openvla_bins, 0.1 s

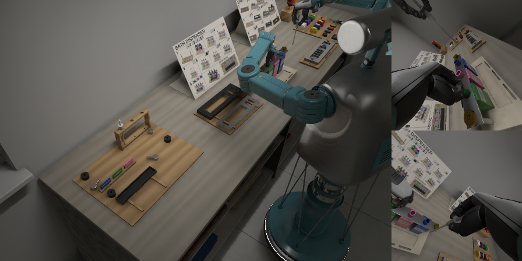R 515 -545 1654, 1 62 79, -66 -59 47, 7, tips 14 35 124, 24 58 126, 6 57 125. L 377 -363 1711, -2 62 78, -43 70 -57, 8, tips 16 -36 124, 24 -59 125, 7 -59 125. Base. Camera 1139, 1 -70 -72

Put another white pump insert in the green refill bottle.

128 128 128 128 128 128 0 128 128 128 128 128 128 128 128 128 128 128 128 128 128 128 27 128 128 128 128 127 128 128 127 128 128 128 128
